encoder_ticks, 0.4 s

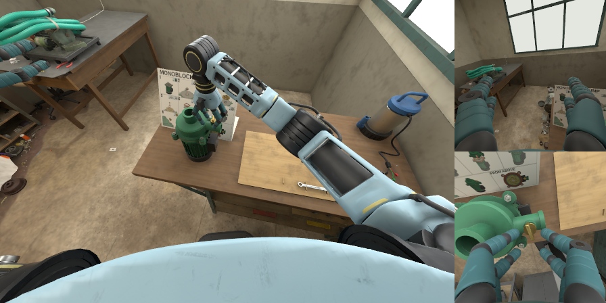R joints 69 -3 -55 66 54 -111 173, 518 26 268, 0 0 -100, -47 -89 0, 31, tips 18 -24 131, 19 24 130, -19 23 131, -19 -24 131. L joints -7 47 47 137 -128 60 -83, 477 426 527, 100 4 -7, 3 -99 -14, 112, tips 19 66 131, 19 -66 131, -19 -66 131, -19 66 131. Torso joints 769. Base. Camera 123 -3 675, 53 -4 -84, -8 -100 0
2836,2014,1425,2795,2659,783,4013,31,18,-24,131,19,24,130,-19,23,131,-19,-24,131,1969,2584,2582,3608,594,2731,1101,112,19,66,131,19,-66,131,-19,-66,131,-19,66,131,769,0,0,2048

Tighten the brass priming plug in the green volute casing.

2854,2056,1385,2829,2716,797,3663,32,18,-24,131,19,25,130,-19,24,131,-19,-24,131,1970,2585,2582,3608,594,2731,1102,112,19,66,131,19,-66,131,-19,-66,131,-19,66,131,768,0,0,2048
